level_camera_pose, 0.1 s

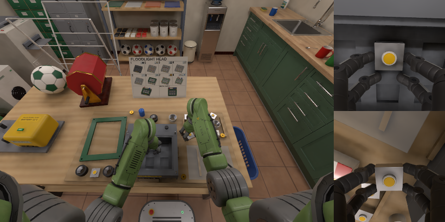R 134 705 379, 0 100 0, -91 0 -42, 39, tips 18 -27 146, 18 27 146, -18 27 146, -18 -27 146. L -87 711 293, 0 100 7, 100 0 -1, 42, tips 18 28 147, 18 -29 147, -18 -20 145, -18 20 145. Base. Head 0 52. Camera 780, 0 79 62, 100 0 0
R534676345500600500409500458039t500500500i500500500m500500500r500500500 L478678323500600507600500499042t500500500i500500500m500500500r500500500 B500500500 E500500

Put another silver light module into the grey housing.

R533676345500600500409500458023t500512497i500480494m500480494r500519495 L478678323500600507600500499046t500502500i500497500m500497500r500503500
